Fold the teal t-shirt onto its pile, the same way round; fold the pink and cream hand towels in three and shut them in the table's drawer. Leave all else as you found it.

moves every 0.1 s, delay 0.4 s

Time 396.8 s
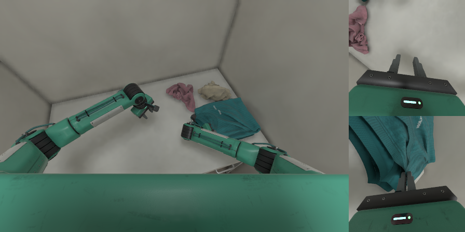C557 R561703352578557524555418517005e587637288 L464674366513598517439521423036e386618297 E500557

R490502493
R491503493
R494502495
hold
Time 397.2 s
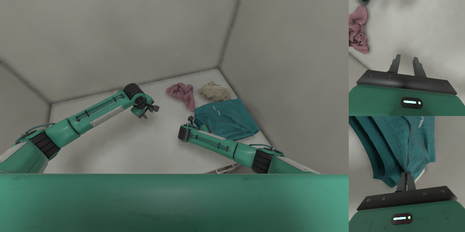C557 R557704350579557524555418516005e585638287 L464674366513598517439521423036e386618297 E500557

hold
hold
hold
hold
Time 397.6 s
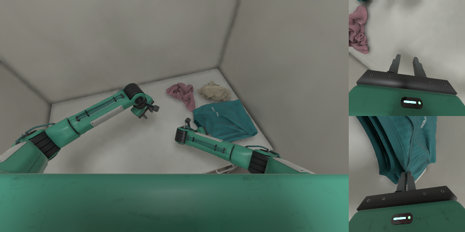C557 R553705348579557524554418516005e582639286 L464674366513598517439521423036e386618297 E500557

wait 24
R501501499
R502503500500500500510
R501502500500500500509
hold
R500499499500500501497
hold
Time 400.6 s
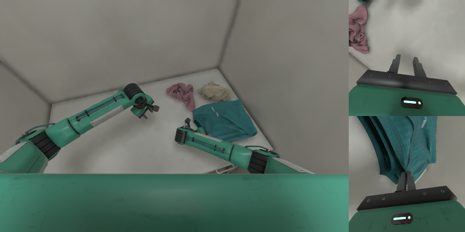C557 R553706348579557524554418517005e582639286 L464674366513598517439521423036e386618297 E500557

hold
R501499499500500500515
R500499499
R498499499500500500515
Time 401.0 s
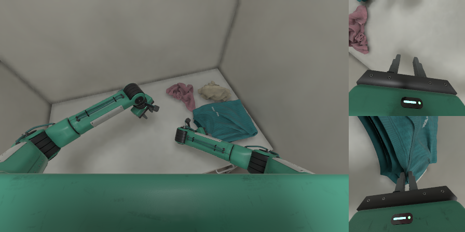C557 R553706348578557524555418517011e582639286 L464674366513598517439521423036e386618297 E500557

R493498497
R488497495
R483496493
R481494492500500500503
